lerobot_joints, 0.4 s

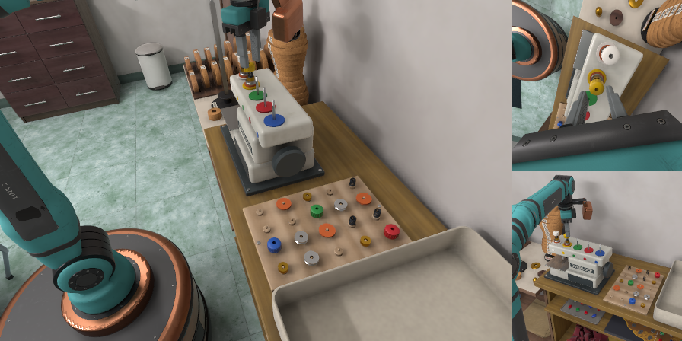R joints 0 -4 96 0 88 69, 620 5 241, 0 0 -100, 93 37 0, 34. Camera 300 -634 530, 32 67 -67, 87 -49 -8
{"j1.pos": -0.5, "j2.pos": -3.6, "j3.pos": 96.1, "j4.pos": 0.1, "j5.pos": 87.5, "j6.pos": 69.0, "grip.pos": 31}

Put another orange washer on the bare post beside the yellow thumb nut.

{"j1.pos": 8.8, "j2.pos": -0.8, "j3.pos": 92.6, "j4.pos": -0.1, "j5.pos": 88.2, "j6.pos": 70.0, "grip.pos": 38}
